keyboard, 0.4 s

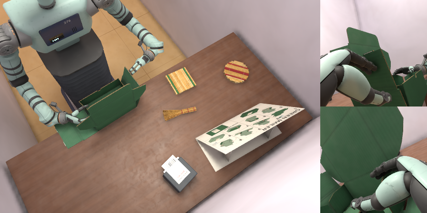R -316 1190 446, 80 9 59, 60 -18 -78, 55, tips 20 9 106, 18 74 107, 6 80 105. L -118 1167 666, -73 47 -50, -1 73 69, 50, tips 13 -13 106, 17 -75 108, 4 -76 105. Base. Camera 2051, 3 93 37, 100 -3 0

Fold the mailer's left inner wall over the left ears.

R> z13 thumb 0 -8 0 index 0 5 -1 middle 0 2 0 L> a28 r3 s50 k7 e10 l23 z24 thumb -1 19 -2 index 1 -11 -5 middle 0 -6 0
